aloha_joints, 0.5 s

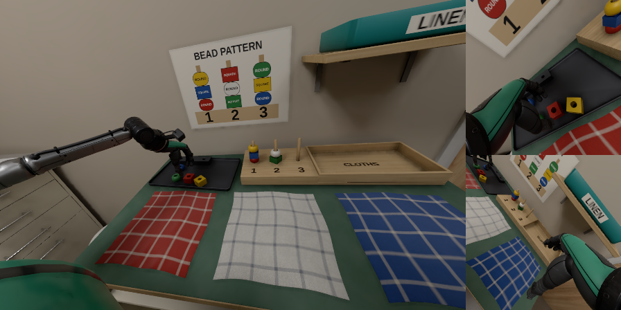R joints 99 55 -42 107 -89 92 -173, 515 -189 265, 9 0 -100, 74 67 7, 96, tips 15 -12 123, 21 106 124, 4 106 125, -13 107 122, -28 104 102. L joints 61 102 -45 110 79 -57 34, 501 490 68, -1 0 -100, -96 -29 1, 46, tips 15 -16 125, 24 -77 126, 6 -77 126, -10 -40 66, -22 -39 59. Torso joints 140. Base. Head 32 17. Camera 201 49 379, 71 50 -50, 50 -85 -14
[1.072, 1.782, -0.785, 1.923, 1.376, -0.999, 0.602, 0.48, 0.015, -0.016, 0.125, 0.024, -0.077, 0.126, 0.006, -0.077, 0.126, -0.010, -0.040, 0.066, -0.022, -0.039, 0.059, 1.736, 0.963, -0.724, 1.873, -1.561, 1.614, -3.014, 1.00, 0.015, -0.012, 0.123, 0.021, 0.106, 0.124, 0.004, 0.106, 0.125, -0.013, 0.107, 0.122, -0.028, 0.104, 0.102, 0.140, 0.000, 0.000, 0.000, 0.551, 0.299]

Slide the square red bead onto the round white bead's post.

[1.018, 1.763, -0.852, 1.923, 1.291, -0.898, 0.670, 0.48, 0.015, -0.017, 0.125, 0.024, -0.077, 0.126, 0.006, -0.077, 0.126, -0.010, -0.040, 0.066, -0.021, -0.039, 0.059, 1.735, 0.963, -0.724, 1.873, -1.561, 1.614, -3.014, 1.00, 0.015, -0.012, 0.123, 0.021, 0.106, 0.124, 0.004, 0.106, 0.125, -0.013, 0.107, 0.122, -0.028, 0.104, 0.102, 0.140, 0.000, 0.000, 0.000, 0.551, 0.299]
